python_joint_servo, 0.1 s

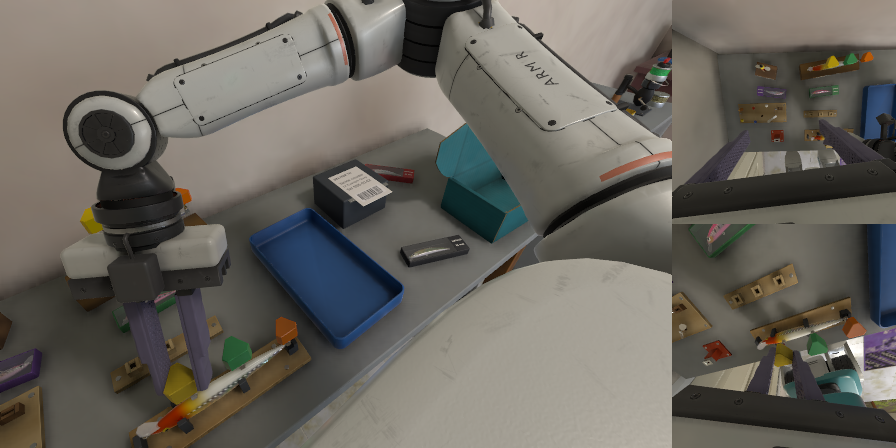R joints 110 28 -110 103 130 -70 100, 348 -34 937, -32 25 -91, -60 -80 0, 30. L joints 126 17 -101 59 -60 108 -137, 514 129 1165, 0 0 -100, 0 -100 0, 128. Torso joints 322. Base. Camera 129 -57 1297, 53 -51 -68, -69 -72 0
right.servo_j([1.922, 0.480, -1.916, 1.804, 2.264, -1.229, 1.752])
right.gripper.move(0.030)
left.servo_j([2.200, 0.290, -1.760, 1.022, -1.050, 1.880, -2.384])
left.gripper.move(0.128)
torso.move(0.322)
base.move(0.000, 0.000, 0.000)

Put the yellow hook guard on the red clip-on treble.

right.servo_j([1.911, 0.473, -1.935, 1.802, 2.251, -1.210, 1.748])
right.gripper.move(0.000)
left.servo_j([2.197, 0.285, -1.761, 1.010, -1.051, 1.883, -2.391])
torso.move(0.321)
